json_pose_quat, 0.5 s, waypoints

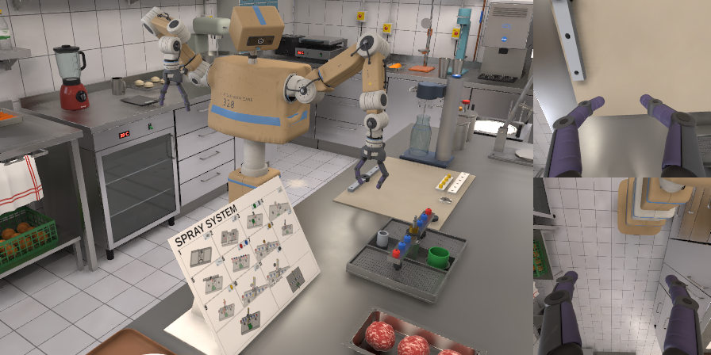R 288 -192 289, 0 0 -100, 0 100 0, 126, tips 0 -74 146, 0 74 147. L 95 590 78, 0 0 -100, 1 100 0, 52, tips 0 35 146, 0 -34 146. Base. Camera 1598 1147 774, -76 -51 -40, -56 83 1
{"right": {"position": [0.288, -0.192, 0.289], "rotation": [0.001, -0.001, -1.000, 0.001], "gripper": 0.126, "thumb": [0.000, -0.074, 0.146], "index": [0.000, 0.074, 0.147]}, "left": {"position": [0.095, 0.590, 0.078], "rotation": [0.001, -0.006, -1.000, 0.000], "gripper": 0.052, "thumb": [0.000, 0.035, 0.146], "index": [0.000, -0.034, 0.146]}, "base": [0.000, 0.000, 0.000]}

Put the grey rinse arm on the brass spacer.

{"right": {"position": [0.287, -0.192, 0.289], "rotation": [0.001, -0.001, -1.000, 0.000]}, "left": {"position": [0.094, 0.590, 0.078], "rotation": [0.001, -0.006, -1.000, -0.001], "thumb": [0.000, 0.036, 0.146], "index": [0.000, -0.035, 0.146]}, "base": [-0.118, -0.062, 0.005]}
